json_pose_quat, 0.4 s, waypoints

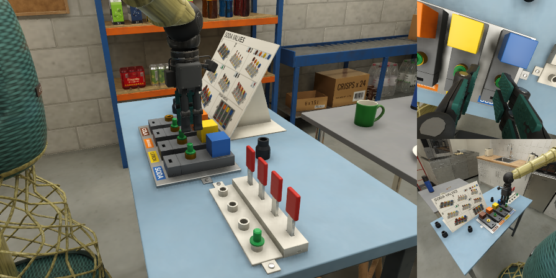R 584 -278 117, 0 0 -100, 4 -100 0, 35. Base. Camera 444 -998 405, 23 88 -42, 96 -27 -4
{"arm": {"position": [0.584, -0.278, 0.117], "rotation": [0.001, -1.000, -0.019, -0.001], "gripper": 0.035}, "base": [0.000, 0.000, 0.000]}

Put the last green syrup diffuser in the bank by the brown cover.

{"arm": {"position": [0.600, -0.428, 0.115], "rotation": [-0.004, -1.000, -0.019, -0.004], "gripper": 0.040}}
